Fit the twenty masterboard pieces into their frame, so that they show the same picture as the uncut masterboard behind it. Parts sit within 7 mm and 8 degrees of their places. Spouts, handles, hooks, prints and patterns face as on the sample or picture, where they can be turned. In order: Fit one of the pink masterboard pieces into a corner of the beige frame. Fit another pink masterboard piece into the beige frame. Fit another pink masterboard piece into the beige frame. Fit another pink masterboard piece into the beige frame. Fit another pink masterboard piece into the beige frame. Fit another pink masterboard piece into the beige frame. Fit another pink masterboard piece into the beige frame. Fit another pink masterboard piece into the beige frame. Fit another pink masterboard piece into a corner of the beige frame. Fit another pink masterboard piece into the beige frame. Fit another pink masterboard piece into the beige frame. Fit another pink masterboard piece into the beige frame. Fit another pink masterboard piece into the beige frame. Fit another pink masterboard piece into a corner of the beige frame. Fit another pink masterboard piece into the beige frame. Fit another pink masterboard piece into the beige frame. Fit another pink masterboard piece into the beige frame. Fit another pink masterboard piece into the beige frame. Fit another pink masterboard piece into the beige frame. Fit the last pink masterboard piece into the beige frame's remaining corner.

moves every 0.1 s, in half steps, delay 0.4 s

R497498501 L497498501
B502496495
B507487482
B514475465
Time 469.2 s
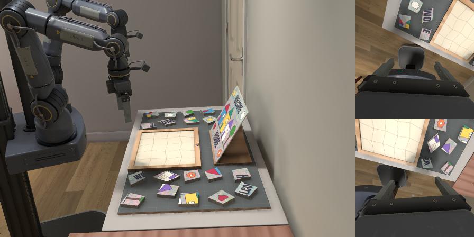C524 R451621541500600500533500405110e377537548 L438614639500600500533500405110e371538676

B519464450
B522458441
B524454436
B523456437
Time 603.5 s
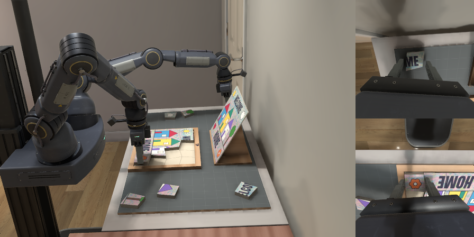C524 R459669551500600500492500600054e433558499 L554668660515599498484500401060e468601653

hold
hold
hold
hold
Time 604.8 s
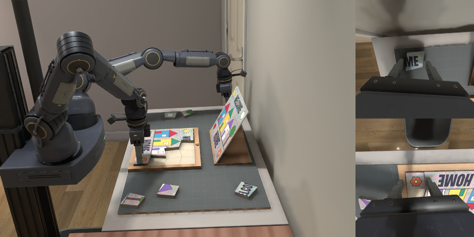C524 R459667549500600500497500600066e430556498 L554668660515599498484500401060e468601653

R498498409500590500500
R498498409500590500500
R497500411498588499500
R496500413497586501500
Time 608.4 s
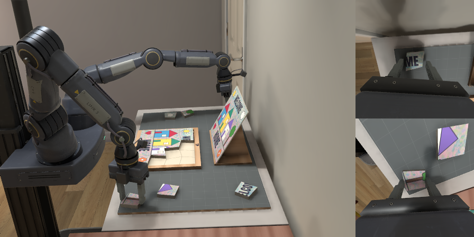C524 R458673492500600500593500463057e411551491 L554668660515599498484500401060e468602653

R498478503
R501466510500498500500
R505460524500496500500
R513464551500494500500
R521470578500492500500e508496511
R526484594500490500500
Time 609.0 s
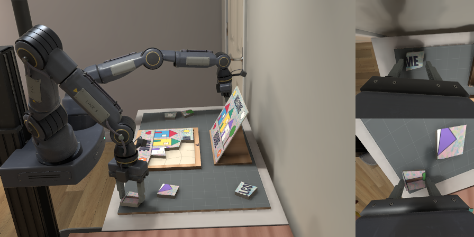C524 R458671492500600500593500463057e409550492 L554668660515599498484500401060e468602653

R528494607500488500500
R529498612500486500500
R528500610500488500500
R528504610501488498500
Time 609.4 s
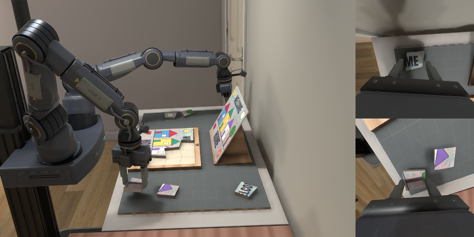C524 R461663503500600500594500467057e407547495 L554668660515599498484500401060e468602653

R527506604501488498500
R522508588502490501500
R517510569502492501500
R511510543501494498500
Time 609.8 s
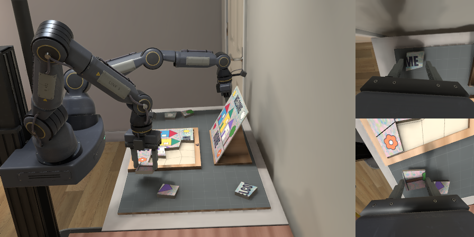C524 R468663526500600499597500476057e418549499 L554668660515599498484500401060e468601653

R505506524
R501502507
hold
hold
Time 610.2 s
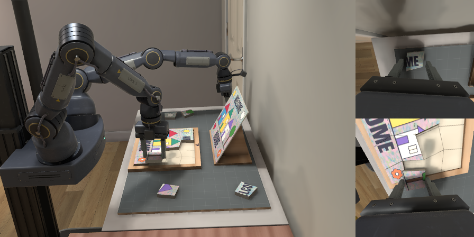C524 R473665546500600500599500484057e431553506 L554668660515599498484500401060e468601653

hold
hold
R499500497
hold
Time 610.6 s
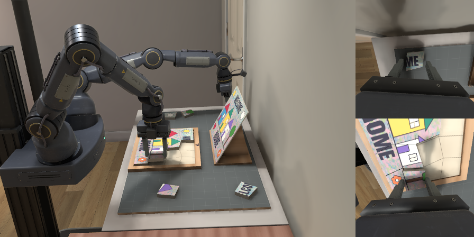C524 R474666549500600500599500485057e433554507 L554668660515599498484500401060e468601653

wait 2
R499502502
R501508503
R499510502
R497508501
R494506503
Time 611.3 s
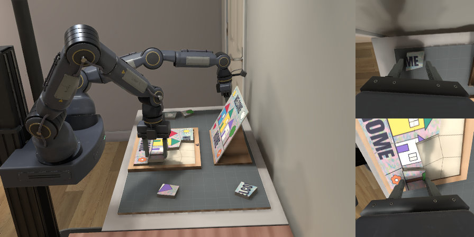C524 R474666549500600500599500485057e433554507 L554668660515599498484500401060e468601653

R493504505
hold
R497500501
R497502501
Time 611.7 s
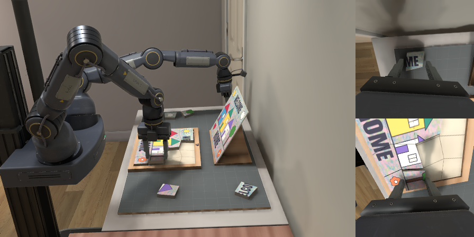C524 R474668549500600500599500485057e435555508 L554668660515599498484500401060e468601653

R497504501
R498504499
R498502499500500500508
hold
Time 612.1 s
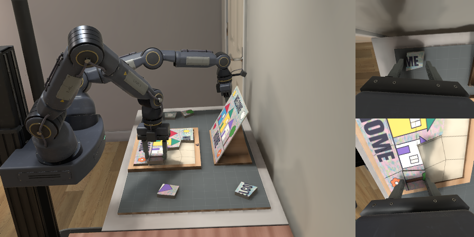C524 R473669550500600500599500485057e435555508 L554668660515599498484500401060e468601653

hold
hold
hold
hold
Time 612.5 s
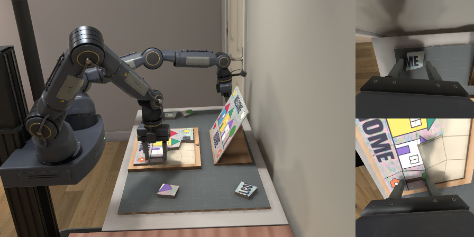C524 R473670550500600500599500485057e436555509 L554668660515599498484500401060e468601653

hold
hold
R498492499
R498484495500500500503
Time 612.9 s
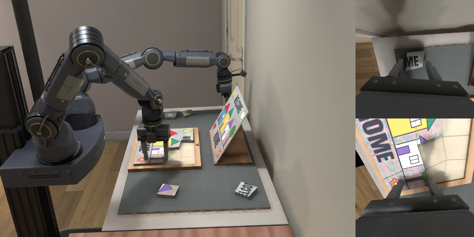C524 R473670550500600500599500485065e436555509 L554668660515599498484500401060e468601653

R503476483500502500500
R509472464500504500500
R514476437500506500500
R520484415500506500500
R525492402500508500500
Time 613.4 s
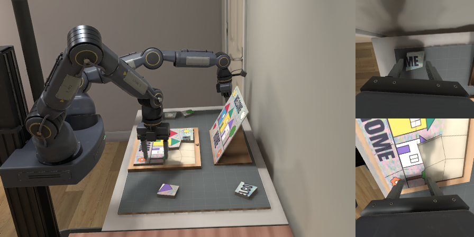C524 R473667549500600500599500485065e435555508 L554668660515599498484500401060e468601653

R527500398500508500500
R525506397500510500500
R524512399500510500500
R521516418500506500500
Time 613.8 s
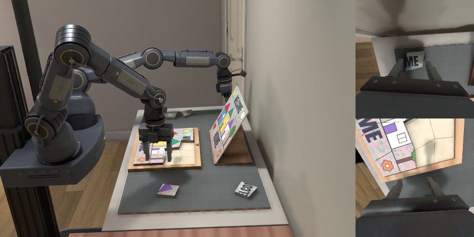C524 R477663534500600500598500480068e428553502 L554668660515599498484500401060e468601653

R516518434498504499500e507524472
R509514459498504499500
R503510481
R500504496
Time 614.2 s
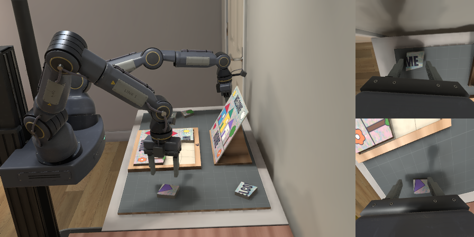C524 R483665512500600501596500474068e425555495 L554668660515599498484500401060e468601653

R498500499
hold
hold
hold
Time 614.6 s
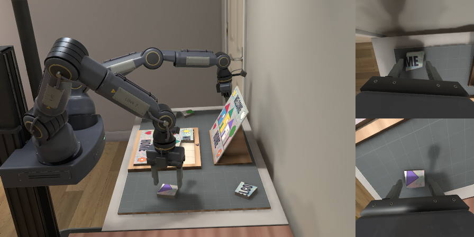C524 R485668504500600500596500472068e426559491 L554668660515599498484500401060e468601653

hold
R499498502
R498498503
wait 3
R500506500
R498512499
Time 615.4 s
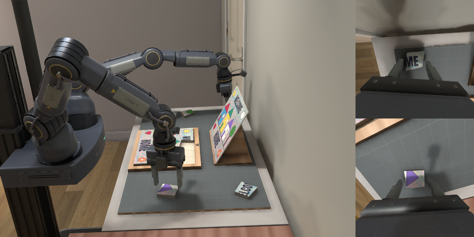C524 R485668504500600500596500472068e426559491 L554668660515599498484500401060e468601653

R498516499
R498516499
R498512499
R498506499
R497502501
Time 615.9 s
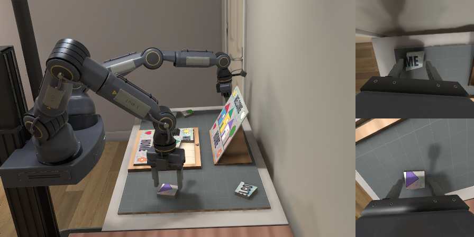C524 R485670504500600500596500472068e427560490 L554668660515599498484500401060e468601653

hold
hold
R500498500500500500497
hold
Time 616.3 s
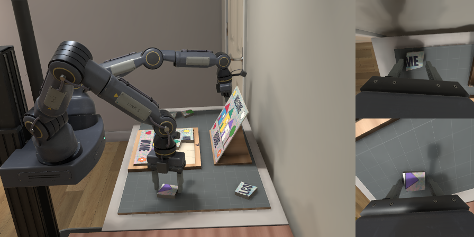C524 R485673504500600500596500472068e429561490 L554668660515599498484500401060e468601653

hold
R497498501
R497498501500500500497
hold
R499498502500500500497
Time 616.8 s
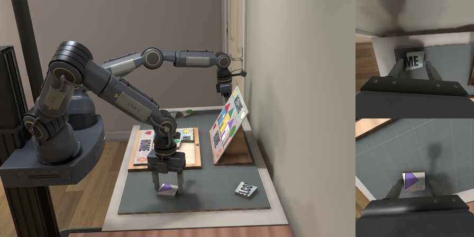C524 R486673504500600500596500472065e429561490 L554668660515599498484500401060e468601653

hold
R497498501500500500497
hold
R498500499500500500497
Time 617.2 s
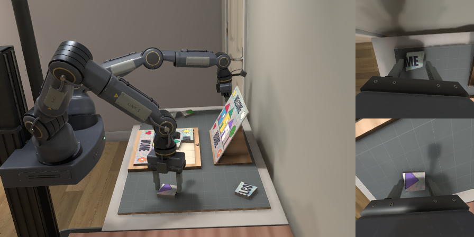C524 R485673504500600500596500472059e429561490 L554668660515599498484500401060e468601653

hold
hold
hold
R498490499
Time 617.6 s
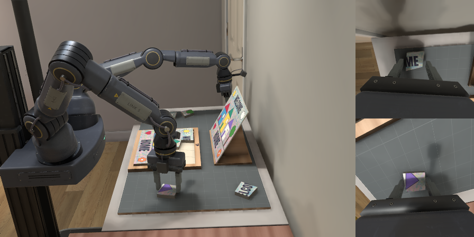C524 R485673504500600500596500472057e429561490 L554668660515599498484500401060e468601653

R499478502
R499466511500498500500
R500458525500494500500
R502462554500490500500
R503472582500484500500
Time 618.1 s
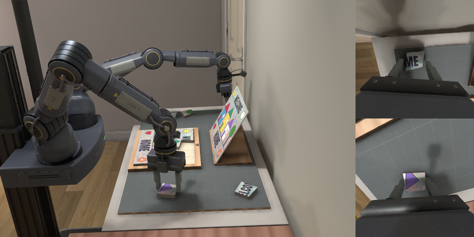C524 R485671504500600500596500472056e428561490 L554668660515599498484500401060e468601653

R504484600500480500500
R505494615500476500500
R504498617500476500500
R503500614500476500500
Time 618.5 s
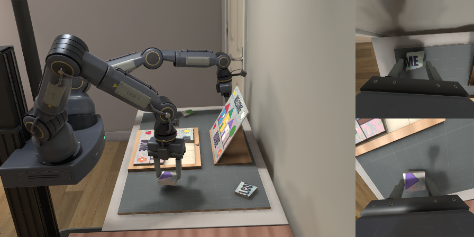C524 R486664512500600500597500477056e426557493 L554668660515599498484500401060e468601653

R503502614500476500500
R505506610501478498500
R504508596503480499500
R502510574502484501500
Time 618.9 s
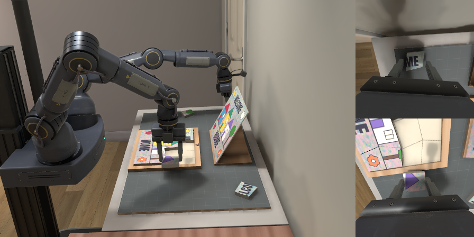C524 R487663537499600500600501495056e433557501 L554668660515599498484500401060e468601653

R501510544500490500500
R500508521
R498502508
hold
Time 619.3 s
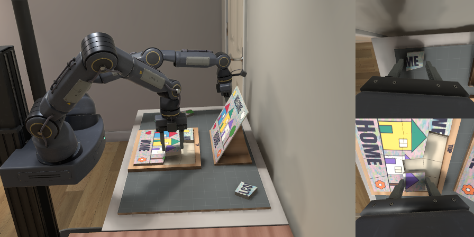C524 R489664560499600500599501511056e443561511 L554668660515599498484500401060e468601653

hold
hold
hold
hold
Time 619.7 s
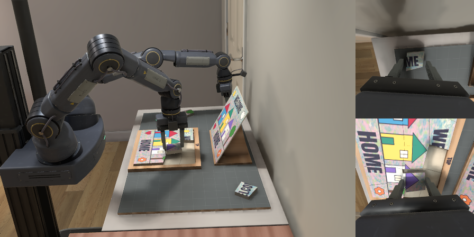C524 R489666564500600500599500514056e447563516 L554668660515599498484500401060e468601653

R497500496
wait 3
R498502503
R497506505501498498500
R496510503
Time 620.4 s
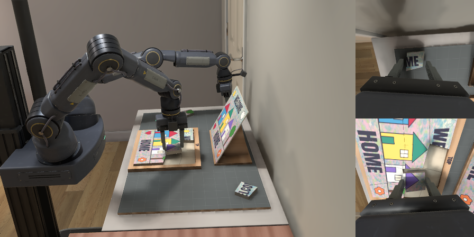C524 R489666564500600500599500514056e446562515 L554668660515599498484500401060e468601653

R497512501
R497510501
R495508502e508510498
R495504502
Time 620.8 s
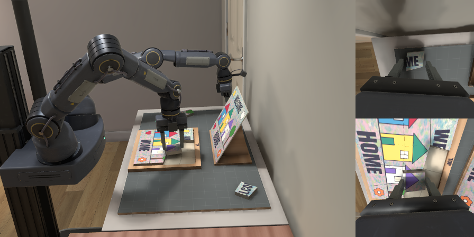C524 R489667565500600500599500515056e447563516 L554668660515599498484500401060e468601653

R495502502500500500508
hold
hold
hold
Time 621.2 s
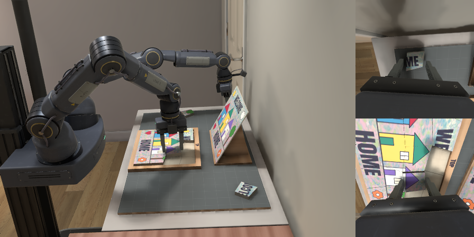C524 R488669565500600500599500515056e448564516 L554668660515599498484500401060e468601653

hold
hold
hold
hold
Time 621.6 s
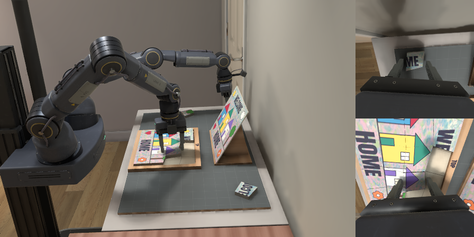C524 R488670565500600500599500515064e448564516 L554668660515599498484500401060e468601653

R498492499
R500482496500504500506
R510474485500516500500
R525472471500530500500
R544478449500552500500
R558486432503572499500
R570492420503584499500
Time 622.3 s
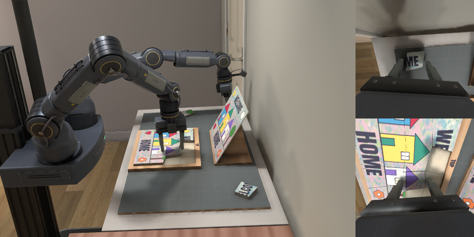C524 R488668565500600500599500514064e447563515 L554668660515599498484500401060e468601653

R573496414503588499500
R572500416501588498500
R574500415501590498500
R574498415501590498500
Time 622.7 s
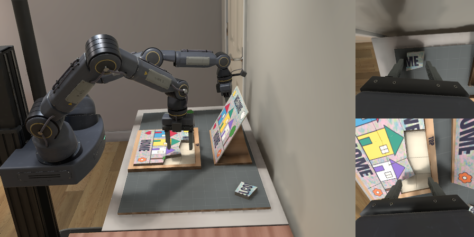C524 R495664557500600500599500484070e445562512 L554668660515599498484500401060e468601653

R574498415499590497500
R573498417499590497500
R572500416499588497500
R573506414499588497500
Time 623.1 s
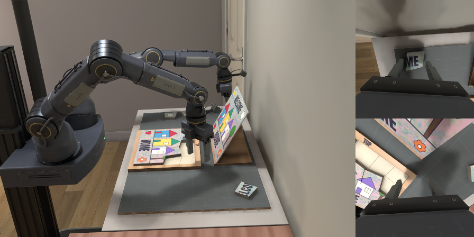C524 R514663536502600502561500421070e448566511 L554668660515599498484500401060e468601653

R569512421499582497500
R560516433499572497500
R548516447499558497500
R527512467497534496500
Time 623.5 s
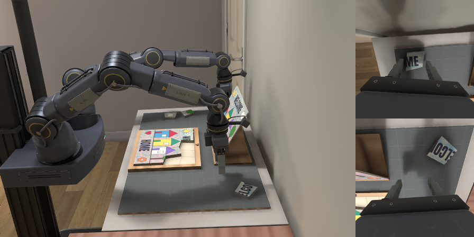C524 R531663517503600500496500400070e455576512 L554668660515599498484500401060e468601653

R512508486499516497500
R503502495
R498502499498502499500
hold
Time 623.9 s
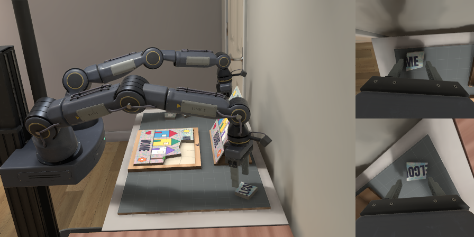C524 R544667502503600498444500417070e465596514 L555668660515599498484500401060e468601653

hold
hold
hold
R495496502
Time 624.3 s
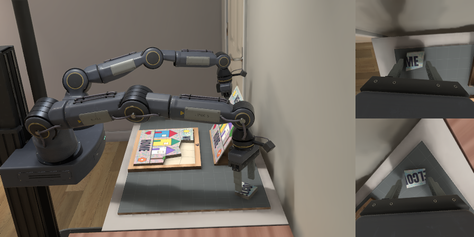C524 R546668500504600497438500422070e466601515 L554668660515599498484500401060e468601653

hold
hold
hold
R494506499
R492512498
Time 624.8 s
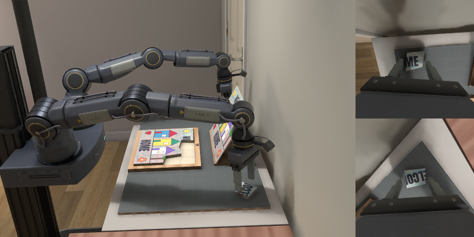C524 R546668500504600497438500422070e466601515 L554668660515599498484500401060e468601653

R494516499502500501500
R496516500
R496514500
hold
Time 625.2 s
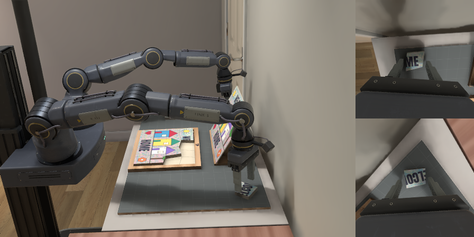C524 R545669500504600497438500421070e466600514 L554668660515599498484500401060e468601653

R495502502
R495500502500500500497
hold
hold
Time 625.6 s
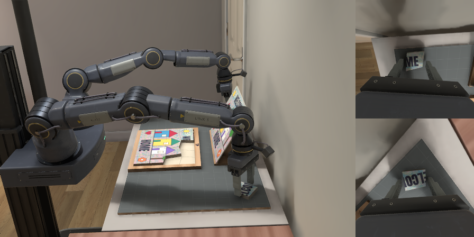C524 R545673500504600497438500422070e466602514 L554668660515599498484500401060e468601653

R497498501500500500497
hold
R496498500500500500497
hold
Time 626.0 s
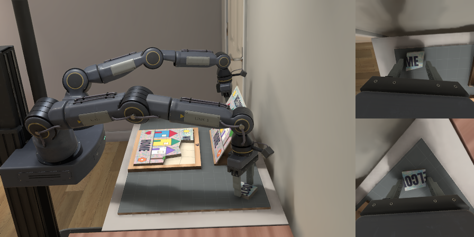C524 R545673500504600497438500422067e466602514 L554668660515599498484500401060e468601653

R496498500499500497497
hold
R497498501500500500497
R497498501
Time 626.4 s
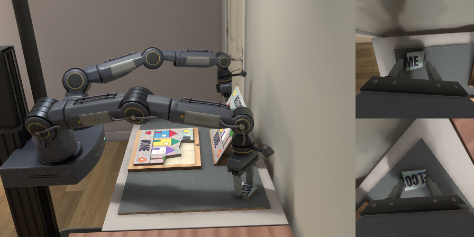C524 R545673500503600497438500422061e466602514 L554668660515599498484500401060e468601653

hold
hold
hold
R496488500
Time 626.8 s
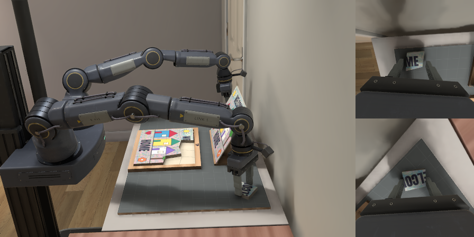C524 R545673500504600497438500422059e466601514 L554668660515599498484500401060e468601653

R495478502
R488466505500492500500
R478460506500480500500
R462462515500456500500e470430476
R445470525500434500500
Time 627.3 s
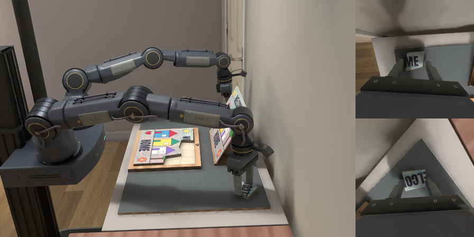C524 R545672500504600497438500422059e466601514 L554668660515599498484500401060e468601653

R433482534500420500500
R427492544500408500500
R431498555500404500500
R436500563502402501500
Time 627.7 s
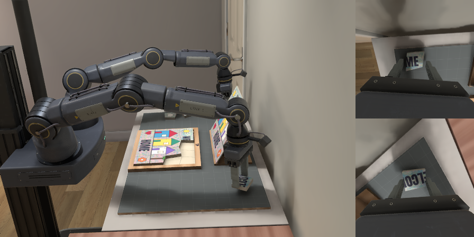C524 R541665502504600498453500412059e461589511 L554668660515599498484500401060e468601653

R443498569502402501500
R449498575500400500500
R459498578500402500500
R466498582500402500500
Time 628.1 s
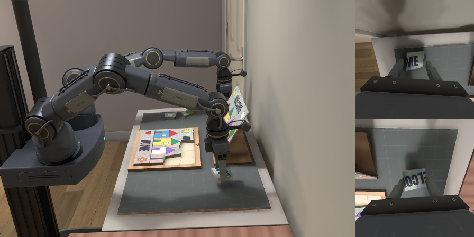C524 R527663511506600501518500402059e451573505 L554668660514599498484500401060e468601653

R472498583500402500500
R476498585500402500500
R478500586502400501500e523522513
R480498585502402501500e527526517
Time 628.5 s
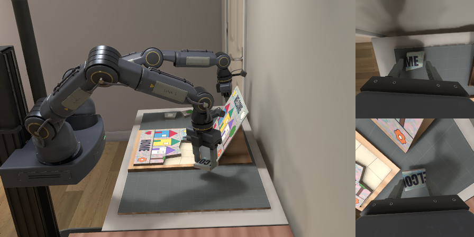C524 R516663527503600504580500440059e447568504 L554668660515599498484500401060e468601653

R482498586500402500500e528526524
R483498584501404498500
R481502583501406498500
R478504581501408498500
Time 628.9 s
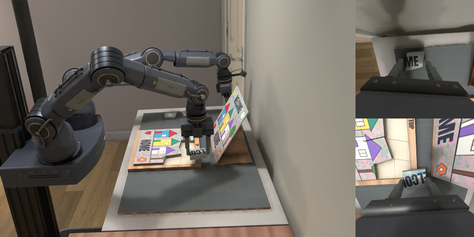C524 R511662546499600506599500511059e449570507 L554668660515599498484500401060e468601653

R478508568500420500500
R482510554500436500500
R487510532501460498500
R491508516501478498500
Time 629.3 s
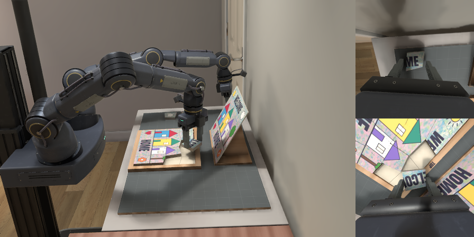C524 R508663562496600504572500569059e455575513 L554668660515599498484500401060e468601653

R495502504
R497500501
hold
hold
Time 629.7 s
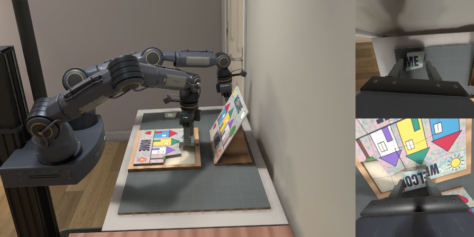C524 R504665577495600501522500598059e459579519 L554668660515599498484500401060e468601653

hold
hold
R501498498
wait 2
R498500499500498500500
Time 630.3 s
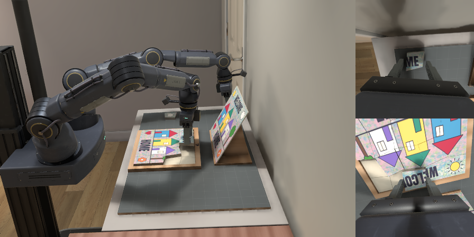C524 R503666577495600502519499598059e459579520 L554668660515599498484500401060e468601653

hold
hold
R498502499
R497508501497502501500
